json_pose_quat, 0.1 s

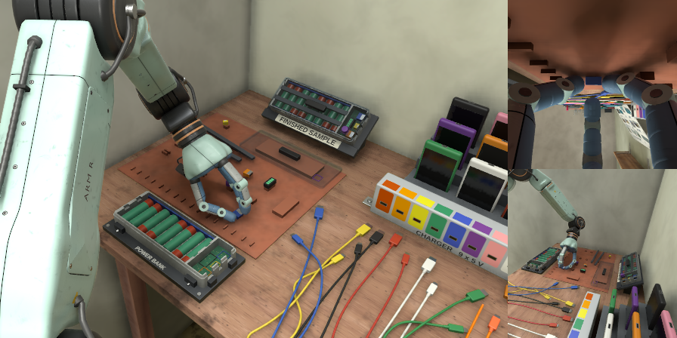R 366 -235 20, -52 -50 -69, 34 -86 37, 20, tips 0 -18 146, 17 11 147, -14 8 145. Camera -254 -161 608, 78 -12 -62, -13 -99 4
{"arm": {"position": [0.366, -0.235, 0.020], "rotation": [0.237, 0.914, 0.106, -0.311], "gripper": 0.020, "thumb": [0.000, -0.018, 0.146], "index": [0.017, 0.011, 0.147], "middle": [-0.014, 0.008, 0.145]}}

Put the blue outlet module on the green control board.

{"arm": {"position": [0.366, -0.235, 0.019], "gripper": 0.030, "thumb": [0.000, -0.025, 0.147], "index": [0.020, 0.012, 0.146], "middle": [-0.018, 0.010, 0.146]}}
